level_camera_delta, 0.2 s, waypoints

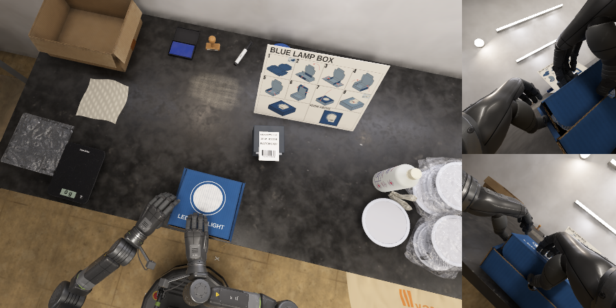R -127 1016 -20, -4 84 55, -5 -55 83, 53, tips 15 13 124, 21 80 125, 4 80 125, -13 81 121, -27 82 110. L -202 1019 49, 52 64 56, -39 77 -51, 37, tips 15 -22 124, 21 -74 125, 4 -74 125, -12 -75 121, -27 -76 109. Base. Camera 1113, 0 97 23, 100 0 0

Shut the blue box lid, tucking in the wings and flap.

R499506501486500499498t499503500i500500500m500500500r500500500l500500500 L500502500500500500511t502511501i500499500m500500500r500500500l500500500
